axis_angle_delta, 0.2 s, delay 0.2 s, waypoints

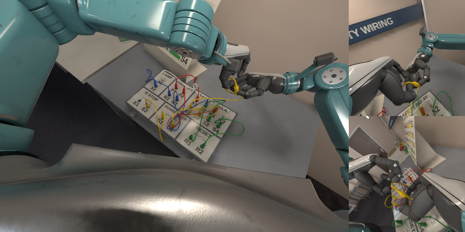R 385 -150 1044, -57 79 -24, 80 47 -37, 1, tips 18 35 106, 18 57 108, 6 45 63. L 401 -138 1081, -11 -40 -91, -78 60 -17, 11, tips 18 -29 106, 18 -66 108, 7 -43 74. Base. Camera 126 9 1353, 44 6 -90, 14 -99 0

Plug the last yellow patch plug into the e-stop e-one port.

right position: 0.0 0.0 0.0; rotation: -0.54 -0.81 -0.22 0.8; gripper: 0.0; thumb: 0.1 0.7 -0.3; index: 0.1 -0.7 -0.3; middle: 0.0 0.0 0.0
left position: -0.2 -0.3 -0.6; rotation: -0.06 0.36 0.93 8.0; gripper: 1.2; thumb: 0.0 0.0 0.1; index: 0.0 0.0 0.0; middle: 0.0 0.0 0.0
base: 0.0 0.1 0.0
